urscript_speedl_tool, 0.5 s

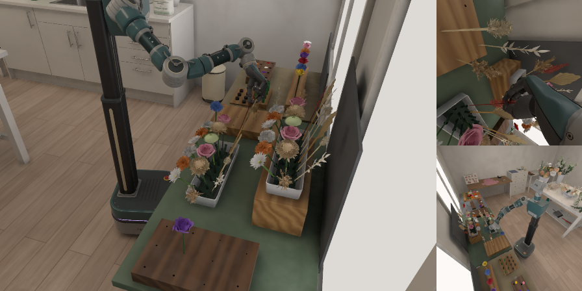R 156 655 1230, -32 68 -66, 94 28 -17, 0, tips 15 40 125, 24 55 125, 6 53 126, -10 41 59, -20 38 56. Base. Camera 893, 1 59 81, 100 -3 0

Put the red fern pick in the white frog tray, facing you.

speedl(in_tool([0.005, 0.011, 0.013, 0.06, 0.03, -0.02]), a=5)
rq_move(255)
set_thumb([0.000, 0.000, 0.000])
set_index([0.000, 0.000, 0.000])
set_middle([0.000, 0.000, 0.000])
set_ring([0.000, 0.000, 0.000])
set_little([0.000, 0.000, 0.000])
set_base([0.000, 0.000, 0.000])
